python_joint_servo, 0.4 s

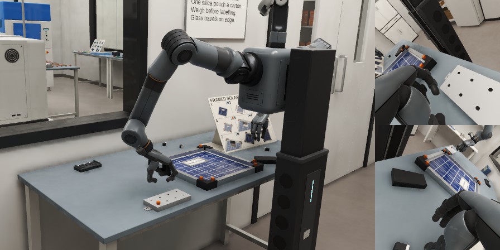R joints 67 102 -124 116 -34 35 54, 297 -294 75, 0 0 -100, -9 100 0, 39, tips 17 19 124, 26 75 125, 6 74 125, -13 40 66. L joints 45 111 -101 111 142 -54 -140, 193 468 53, 0 -1 -100, 32 95 -1, 19, tips 18 -22 108, 26 -71 109, 6 -44 75, -13 -40 66. Torso joints 729. Base. Camera -853 1375 620, 69 -68 -24, -69 -72 4
right.servo_j([1.166, 1.775, -2.166, 2.026, -0.593, 0.609, 0.950])
right.gripper.move(0.039)
right.move_thumb(0.017, 0.019, 0.124)
right.move_index(0.026, 0.075, 0.125)
right.move_middle(0.006, 0.074, 0.125)
right.move_ring(-0.013, 0.040, 0.066)
left.servo_j([0.786, 1.944, -1.757, 1.930, 2.476, -0.947, -2.440])
left.gripper.move(0.019)
left.move_thumb(0.018, -0.022, 0.108)
left.move_index(0.026, -0.071, 0.109)
left.move_middle(0.006, -0.044, 0.075)
left.move_ring(-0.013, -0.040, 0.066)
torso.move(0.729)
base.move(0.000, 0.000, 0.000)

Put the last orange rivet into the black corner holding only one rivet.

right.servo_j([1.165, 1.776, -2.166, 2.025, -0.592, 0.609, 0.948])
right.move_ring(-0.013, 0.040, 0.067)
left.servo_j([0.678, 1.931, -1.844, 1.704, 2.652, -1.006, -2.748])
left.gripper.move(0.020)
left.move_thumb(0.017, -0.021, 0.108)
left.move_ring(-0.013, -0.040, 0.067)
